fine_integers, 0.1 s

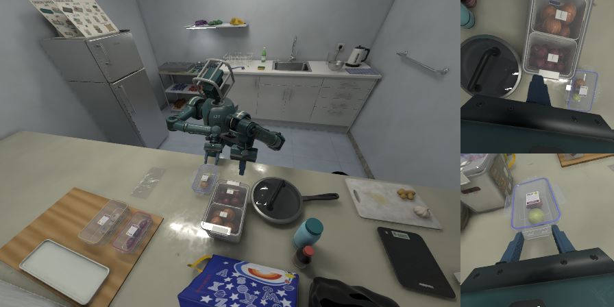R 380 212 920, 76 35 -55, 42 -91 0, 57. L 441 482 1077, 30 10 -95, 33 -94 1, 0. Base. Camera 830 733 1640, -56 -45 -69, -60 80 -4
37997,21158,91968,-25400,-5586,-13643,5714,44117,48179,107681,-30117,-5189,-4888,0,0,0,0

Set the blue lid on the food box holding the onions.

37984,21154,91669,-25569,-5624,-13366,5198,44117,48182,107678,-30118,-5188,-4888,84,-6,-12,0
